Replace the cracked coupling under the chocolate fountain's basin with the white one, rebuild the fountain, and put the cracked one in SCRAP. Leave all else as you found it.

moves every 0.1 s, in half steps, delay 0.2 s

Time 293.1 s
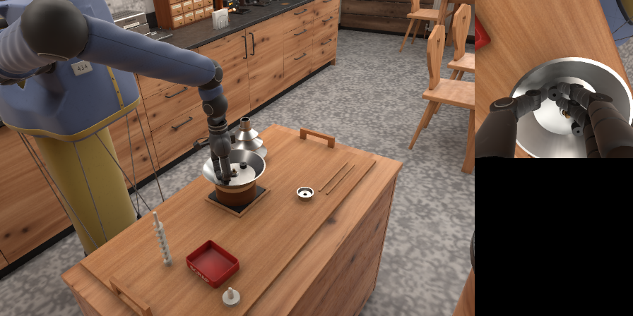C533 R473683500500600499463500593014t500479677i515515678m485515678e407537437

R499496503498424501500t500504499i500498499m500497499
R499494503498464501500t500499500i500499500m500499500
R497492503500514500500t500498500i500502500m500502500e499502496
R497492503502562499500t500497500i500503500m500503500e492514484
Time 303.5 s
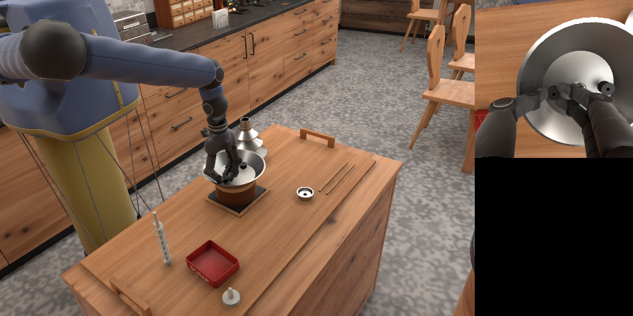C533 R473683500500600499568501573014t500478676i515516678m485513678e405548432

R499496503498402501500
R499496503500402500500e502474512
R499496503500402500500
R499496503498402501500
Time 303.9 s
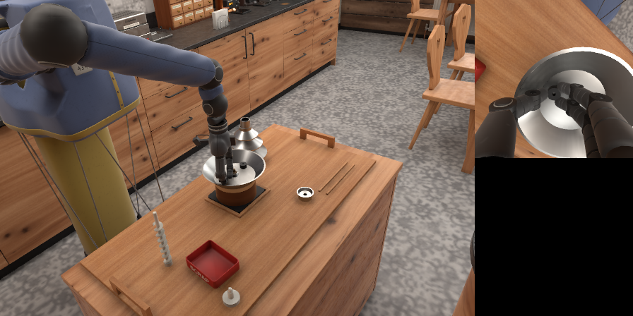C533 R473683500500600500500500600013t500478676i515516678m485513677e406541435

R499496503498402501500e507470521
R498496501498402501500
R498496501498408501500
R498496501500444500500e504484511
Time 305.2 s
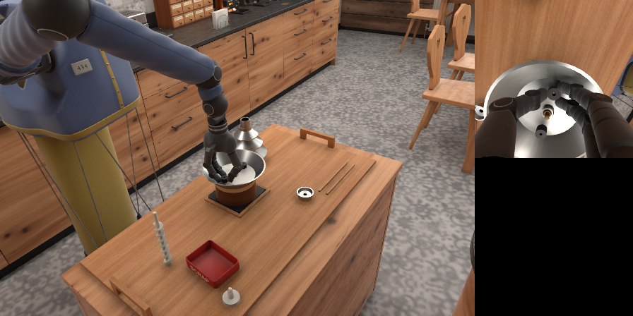C533 R473683500500600500410500544014t500478676i515516678m485513678e408530442

R499490503500580500500t500497500i500503500m500503500
R498492501500596500500t500497500i500503500e493530479
R501494502499598498500e494528481
R499496504500598500500t500501500
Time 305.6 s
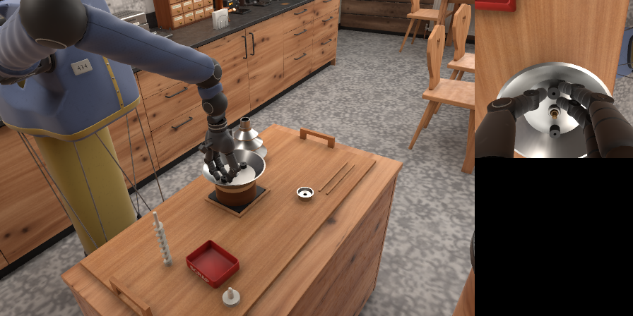C533 R473682500500600500436500576019t500476676i515518678m485516678e407533439

R499496504500598500500t500503500i500503500m500503500e496534480
R501498502500598500500t500502500m500505500
R499498503500598500500e497532484
R499498503500598500500
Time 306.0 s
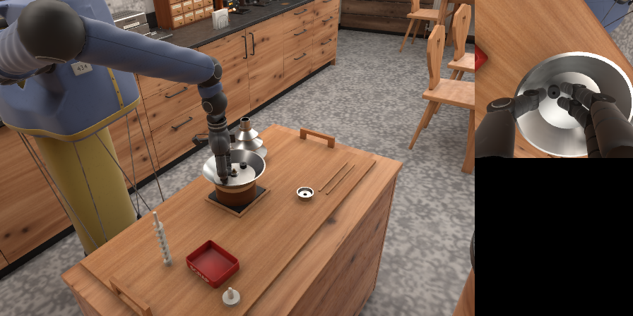C533 R473681500500600500505500600021t500476676i515521678m485518678e405539435

R499498503500598500500e497530486
R499500503500598500500
R499498504500598500500m500501500e498534488
R499502503500598500500t500504500i500494499m500496500
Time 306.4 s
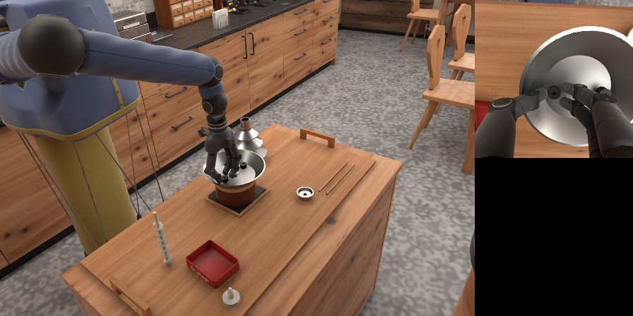C533 R473681500500600500572500569023t500476676i515522678m485522678e405545432

R501502502499598498500e496532487
R499504503499582498500t500499500
R499502504500544500500t500498500i500495500m500496500
Ri500496500m500496500
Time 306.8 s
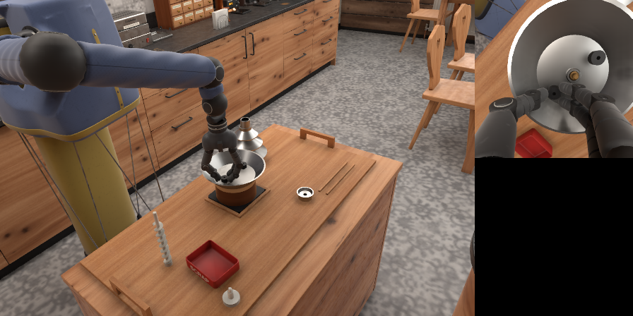C533 R473682500500600500600500503018t500478677i515518678m485519678e404552430

Ri500501500m500496500
R499500503500484500500m500496500
R499500503500448500500t500503499i500498499m500499499e502486506
R499498503500418500500t500506498i500495499m500498499
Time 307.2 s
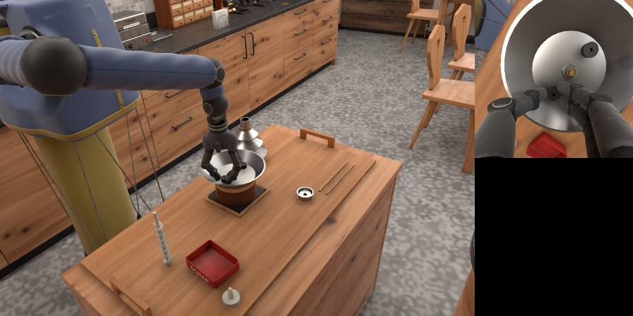C533 R473682500499600500600501493017t500476677i515516678m485516678e404554429

R499496504500406500500m500498499
R499496503498402501500t500506498i500495499m500496499e503474509
R499496503498402501500t500507498m500495498
R501496502500402500500t500508498i500494498m500494498e504472513
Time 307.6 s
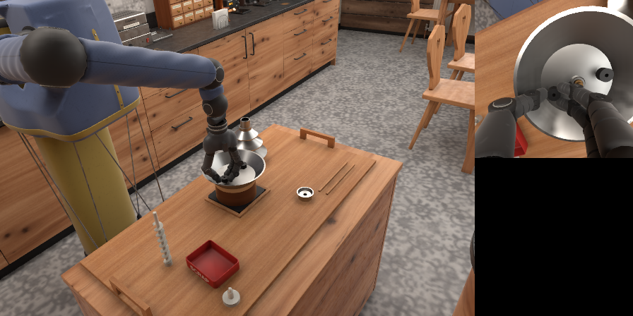C533 R473683500500600500586500551015t500478676i515515678m485515678e404550431

R501496502500402500500
R499496503500402500500e505472515
R501496502498402501500
R501496504498402501500
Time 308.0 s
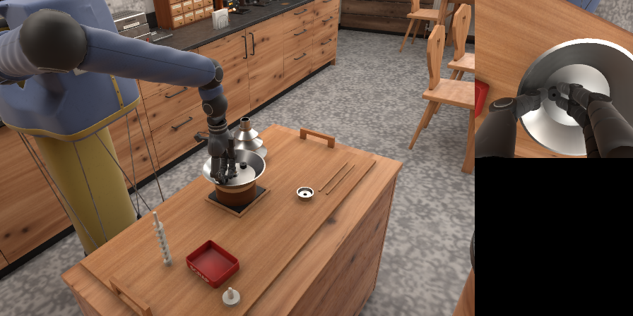C533 R473683500500600500528500596014t500478676i515514678m485514677e405544434

R499496504500402500500e503474514
R499496503500402500500
R499496503500402500500e504468520
R499496503500402500500
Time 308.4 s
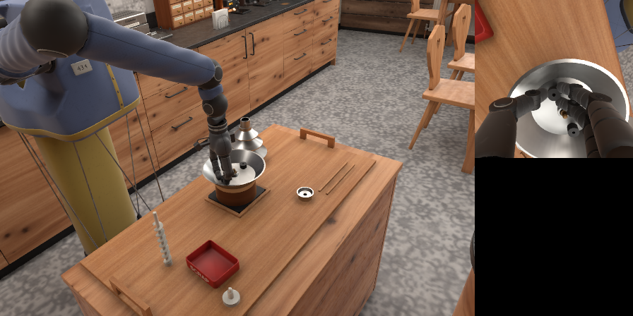C533 R473683500500600500454500589014t500478676i515514678m485514677e407537438

R499494504498424501500t500504499i500497499m500497499
R499494503498464501500t500499500i500499500m500499500
R499494503500514500500t500498500i500501500m500502500
R499492503501560497500t500497500i500503500m500503500e495522485
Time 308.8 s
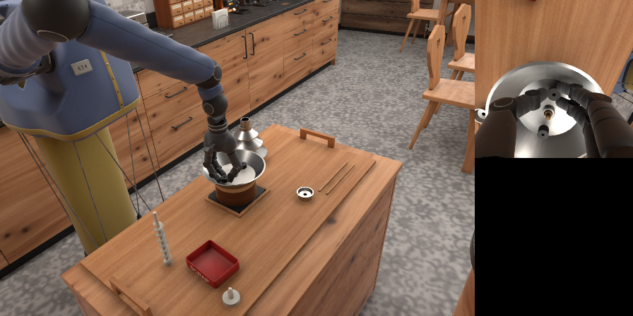C533 R473683500499600499411500546014t500478677i515515678m485514678e408530442

R499492503501588497500t500497500i500504500m500503500e494526481
R499492504500596500500t500498500e495532478
R501494502500596500500t500501500i500505500m500504500e496534480
R501496502500596500500m500504500
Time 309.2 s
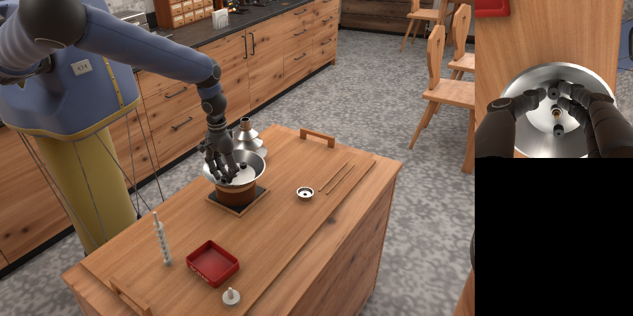C533 R473681500500600500442500582021t500474677i515518678m485518678e407533439

R499496503500596500500e496534480
R499498503500596500500i500502500m500502500
R499500503500596500500e497532484
R499498503500596500500m500501500
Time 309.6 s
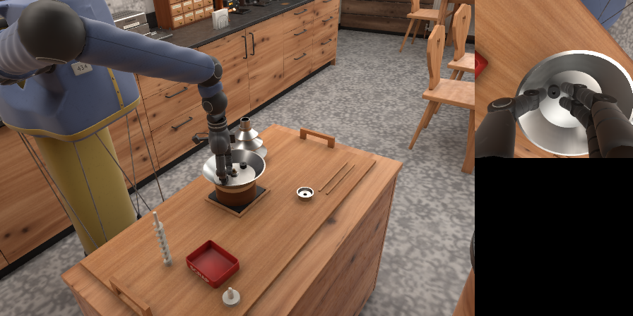C533 R473681500500600499512501599023t500476677i515522678m485521678e405539435

R499496504500596500500e494530483
R499498503499596498500
R501500502499596498500e495530485
R499502503500596500500t500502500i500498500m500498500
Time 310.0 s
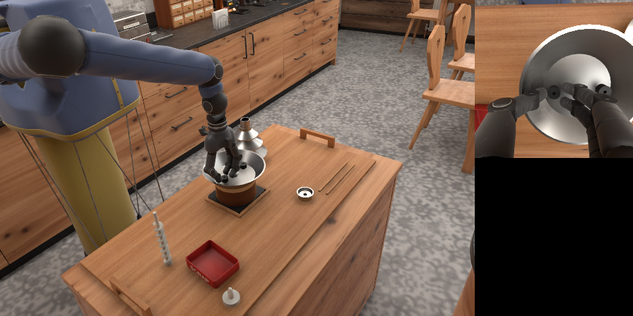C533 R473681500500600500576501565024t500476677i515522678m485522678e405546432

R499502503502596499500t500505500i500495500m500495500e496530489
R499504503502596499500t500505500
R501502504500578500500t500501500i500495500m500495500
R499502504500540500500t500500499i500495500m500495500
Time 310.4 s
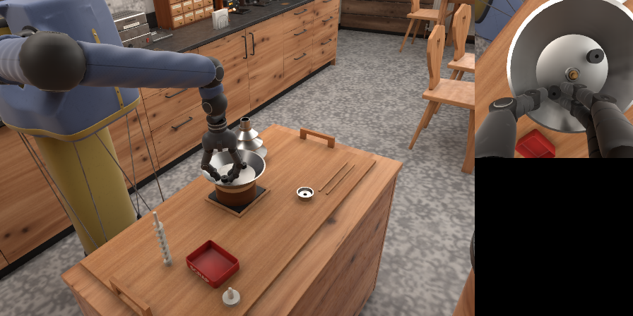C533 R473682500500600500600500497020t500478677i515520678m485520678e404552429

Ri500495500m500495500
Ri500499500m500495500
R499498504498480501500t500503499i500498499m500499499
R499498503498442501500t500507498i500496498m500497498e505482509
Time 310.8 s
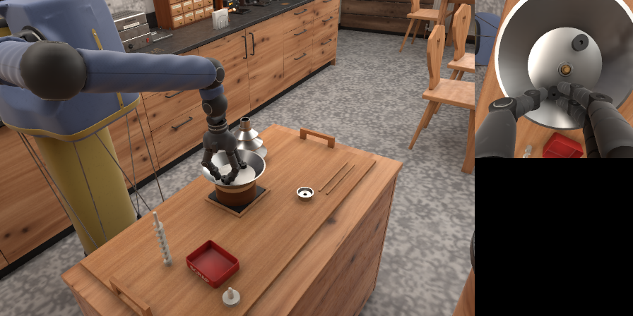C533 R473682500500600500596500471016t500477677i515516679m485515678e403556428

R499498503500414500500t500510497i500493497m500495497
R499498504500404500500t500510497e503476509
R499498503500404500500
R501496504500404500500e504476511
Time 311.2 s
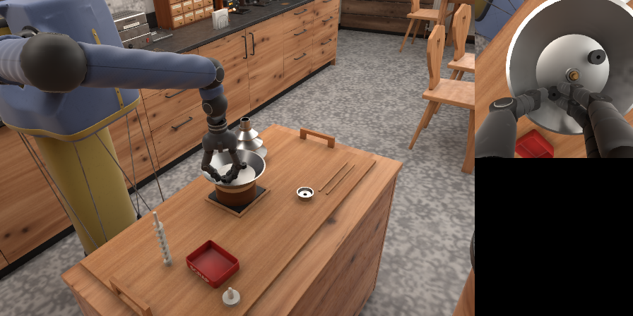C533 R473683500500600500598500518014t500479676i515515678m485514677e404553430

R501496504498404501500
R499496504498404501500e507476515
R499496504500404500500
R499498503500404500500e501474510
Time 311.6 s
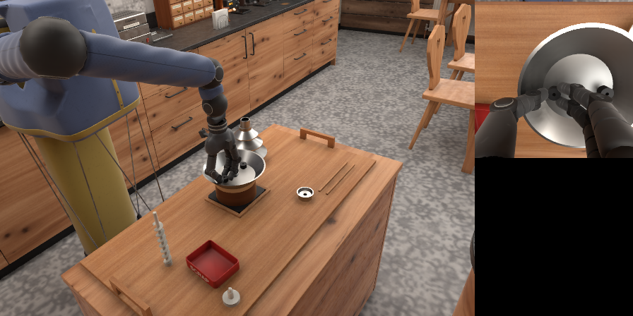C533 R473683500500600499561501579014t500479676i515515678m485514677e405546432

R499496503500404500500
R499496503498404501500e505474515
R501496502498404501500
R499498504500404500500e506472519
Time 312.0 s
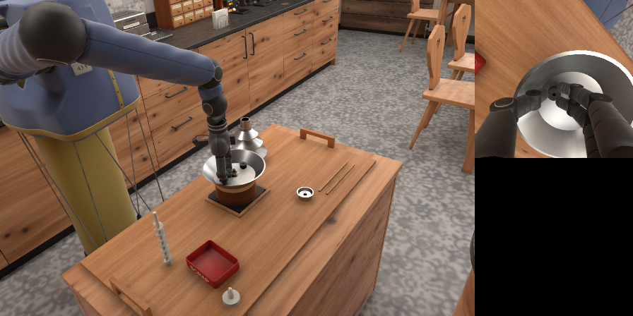C533 R473682500500600500492500600013t500479676i515515678m485514677e406540435

R499498503500404500500
R499496503498404501500
R499496503498420501500e506478519
R499494503500456500500
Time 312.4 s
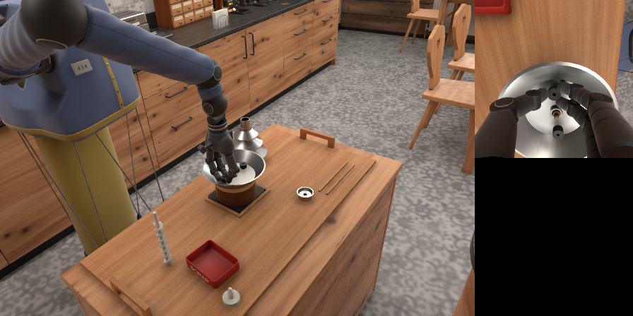C533 R473682500500600500427500568013t500479676i515515678m485515677e407533440

R499494503
hold
hold
R499496503
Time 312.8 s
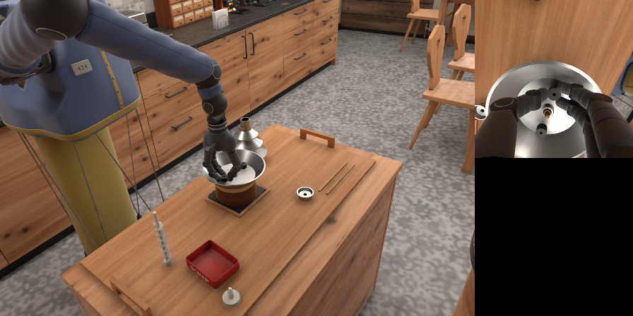C533 R473682500500600500411500545013t500479676i515515678m485515677e408529442

hold
hold
R499486503e498508494
R499472503e489506485
R499458503e483506480
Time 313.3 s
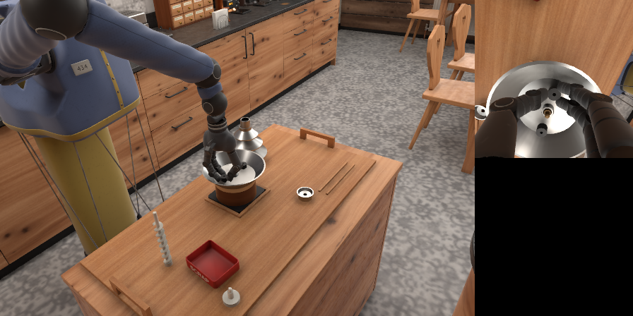C533 R473681500500600500411500545013t500479676i515515678m485515677e407529442

R501446504e484492489
R509436509
R523432520500502500500
R550444536500504500500
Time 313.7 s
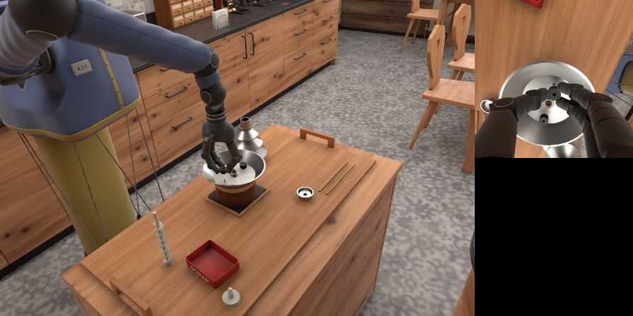C533 R473672500500600500411500545013t500479676i515515678m485515677e404528439

R575458549498506501500
R590478556499506503500e563502570
R594494559500508500500e566512573
R591508558499508498500
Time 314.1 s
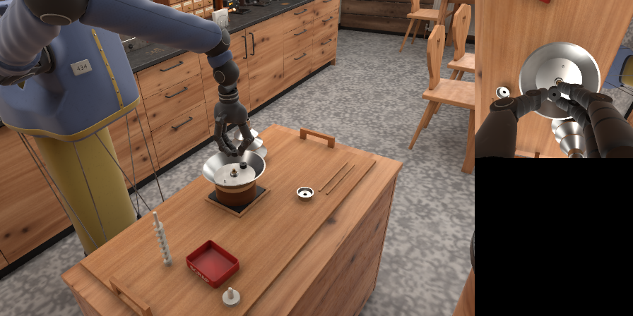C533 R486661508500600500412500548013t500479676i515515678m485515677e408523447

R588518555499508498500
R585530554499508498500
R583540554499508498500
R580552551499508498500e562560572
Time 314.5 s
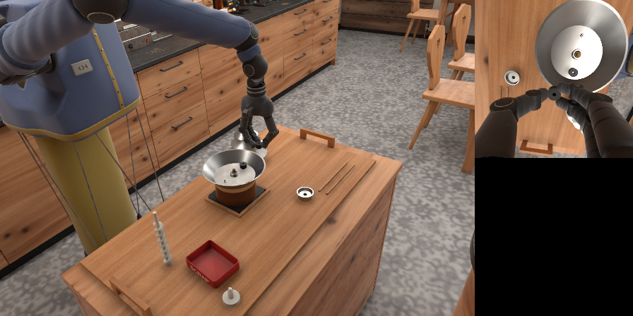C533 R507664520499600500416499554013t500479676i515515678m485515677e423528463

R573564547499508498500e557566570
R564574540499508496500e551574563
R554582535499506496500e544582555
R540584525499506496500e536580545
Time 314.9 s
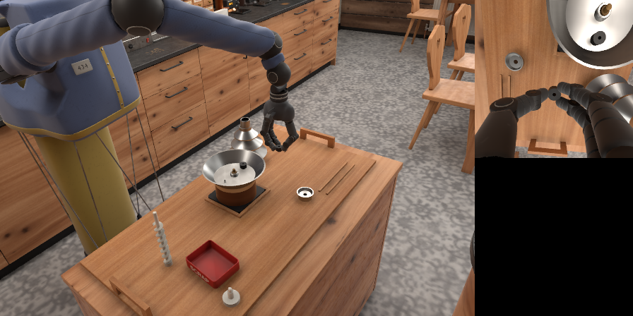C533 R524677530498600500419499559013t500479676i515515678m485515677e437540479

R527580516499506498500e526572534
R516570509501504497500e517560520
R506560506e512566504
R503548501499502496500e506564492
